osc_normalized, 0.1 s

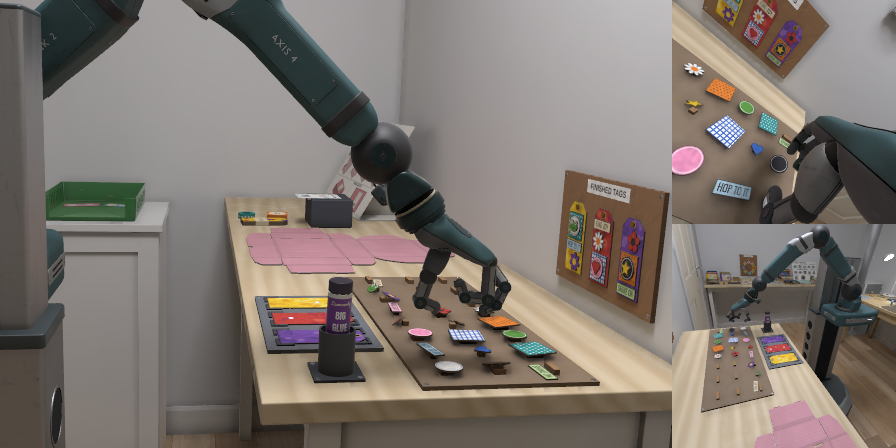R -37 -621 64, 0 1 -100, -17 -98 -1, 32, tips 16 15 108, 16 79 109, 6 43 74. Base. Camera -938 -294 343, 97 -17 -17, -17 -98 4

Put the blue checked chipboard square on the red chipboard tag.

[0.009, -0.076, -0.054, -0.001, 0.006, 0.007, 0.33, 0.000, 0.000, 0.000, 0.000, 0.000, 0.000, 0.000, 0.000, 0.000, 0.000, 0.000, 0.000]
